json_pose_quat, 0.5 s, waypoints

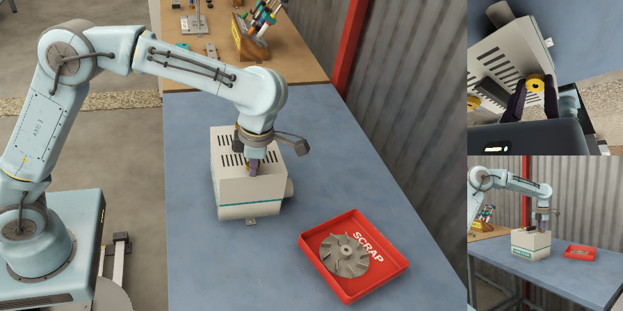R 578 -46 167, 1 0 -100, -19 -98 0, 29. Base. Camera 437 -581 715, 13 72 -68, 99 -15 3
{"arm": {"position": [0.578, -0.046, 0.167], "rotation": [0.001, -0.995, 0.096, -0.003], "gripper": 0.029}, "base": [0.000, 0.000, 0.000]}

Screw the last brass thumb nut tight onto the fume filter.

{"arm": {"position": [0.575, -0.046, 0.167], "rotation": [0.002, -0.986, 0.169, -0.002], "gripper": 0.040}}
